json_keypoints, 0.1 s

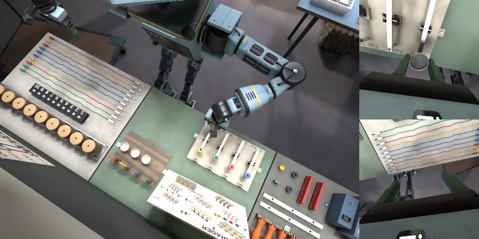R 362 -338 381, 0 0 -100, 0 -100 0, 110. L 341 407 98, 0 0 -100, -2 -100 0, 47. Base. Camera 682 399 1107, -27 -15 -95, -48 88 0
{"right": {"points": [361.8, -337.8, 500.9, 361.9, -272.6, 381.0, 362.0, -402.6, 380.8]}, "left": {"points": [341.6, 407.3, 218.3, 340.6, 373.9, 98.3, 341.6, 440.4, 98.2]}, "base": [0.0, 0.0, 0.000]}

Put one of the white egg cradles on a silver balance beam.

{"right": {"points": [361.4, -337.6, 500.8, 361.5, -272.4, 380.9, 361.6, -402.4, 380.7]}, "left": {"points": [341.6, 407.4, 210.2, 340.7, 378.8, 90.2, 341.6, 435.7, 90.1]}}
